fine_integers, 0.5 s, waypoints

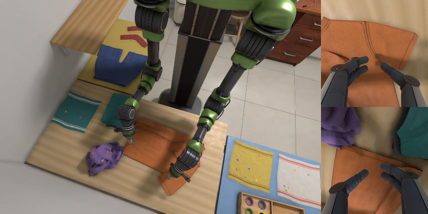R 501 -229 60, 0 0 -100, -94 -34 0, 27, tips 0 -22 145, 12 21 146, -12 22 146. L 614 83 62, 0 0 -100, 88 -47 0, 27, tips 0 22 145, 12 -22 147, -12 -22 146. Base. Camera 685 5 1081, -39 -11 -91, -31 95 1
50116,-22894,6045,-25692,18044,61,2673,0,-2238,14517,1151,2119,14614,-1152,2171,14627,61370,8334,6157,-26903,-16191,0,2692,0,2235,14522,1151,-2166,14660,-1152,-2168,14617,0,0,0

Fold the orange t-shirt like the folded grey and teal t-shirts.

54035,-21196,11079,-25217,18679,4,2678,0,-2231,14521,1151,2165,14588,-1152,2182,14621,66119,8313,11063,-26909,-16194,-6,2688,0,2227,14526,1151,-2218,14695,-1151,-2178,14611,-4,-2,1
